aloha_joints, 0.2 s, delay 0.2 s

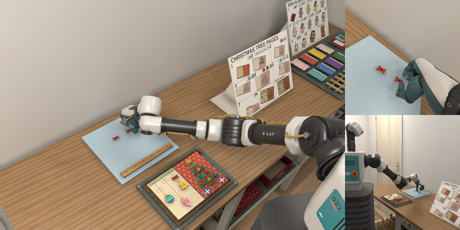R joints 17 44 64 14 -60 50, 443 -659 23, 0 0 -100, 51 -86 0, 9, tips 17 30 106, 17 64 108, 7 43 74, -10 40 66, -21 39 60. Torso joints 365. Base. Camera 530 229 1008, -20 -68 -71, -98 19 9
[0.304, 0.762, 1.114, 0.248, -1.050, 0.869, 0.10, 0.017, 0.030, 0.106, 0.017, 0.064, 0.108, 0.007, 0.043, 0.074, -0.010, 0.040, 0.066, -0.021, 0.039, 0.060, 0.365, 0.000, 0.000, 0.000]

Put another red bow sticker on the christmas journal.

[0.324, 0.727, 1.051, 0.214, -1.003, 0.862, 0.10, 0.017, 0.029, 0.106, 0.017, 0.064, 0.108, 0.007, 0.043, 0.074, -0.010, 0.040, 0.065, -0.021, 0.039, 0.060, 0.365, 0.000, 0.000, 0.000]
